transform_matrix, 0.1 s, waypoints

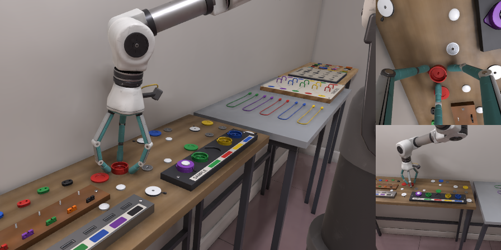R 507 -127 16, 14 0 -99, -72 69 -10, 46, tips 0 -30 200, 26 15 200, -26 15 200. Base. Camera 21 338 374, 51 -78 -35, -82 -56 6
matrix: -0.684 -0.716 0.138 0.507 -0.723 0.691 0.000 -0.127 -0.095 -0.100 -0.990 0.016; gripper: 0.046; thumb: 0.000 -0.030 0.200; index: 0.026 0.015 0.200; middle: -0.026 0.015 0.200
base: 0.000 0.000 0.000

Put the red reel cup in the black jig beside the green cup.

matrix: -0.684 -0.716 0.138 0.507 -0.723 0.691 0.000 -0.127 -0.095 -0.100 -0.990 0.017; gripper: 0.022; thumb: 0.000 -0.023 0.200; index: 0.018 0.011 0.199; middle: -0.016 0.009 0.199
base: 0.000 -0.001 0.000
